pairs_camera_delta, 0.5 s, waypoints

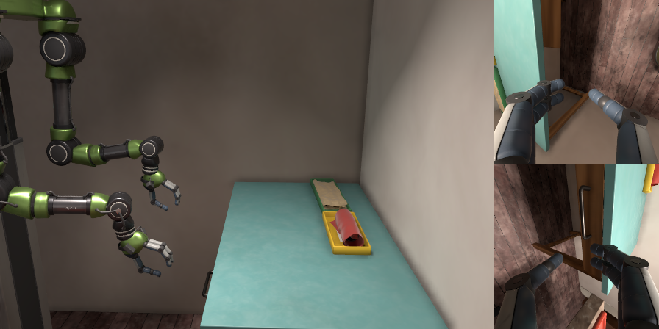R -265 320 1316, 74 65 15, 67 -70 -25, 40, tips 0 -29 145, 12 28 146, -12 28 147. L -295 153 1627, 53 82 21, -84 50 20, 36, tips 0 27 145, 12 -26 146, -12 -26 146. Base. Camera 1491, -1 -96 -28

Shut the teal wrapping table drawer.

done
